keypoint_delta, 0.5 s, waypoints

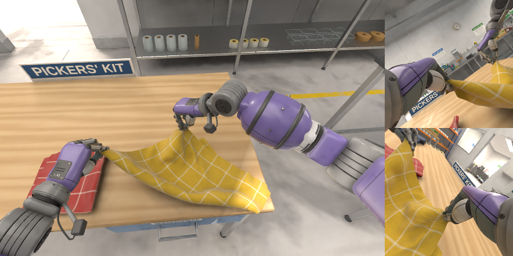R -31 476 381, -13 99 8, -84 -15 51, 0, tips 15 40 125, 22 50 125, 8 49 125, -13 47 122. L -246 430 256, 13 71 70, -13 71 -69, 0, tips 14 -45 125, 22 -52 126, 4 -47 125, -13 -47 122. Base. Head -5 52. Camera 1382, 0 79 62, 100 0 0

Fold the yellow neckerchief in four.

R549434505480495528484489532t506542476i495474486m497488493r500501500 L499430550501503497503497503t506458476i496527485m501512493r500500500 B500500500 E499500
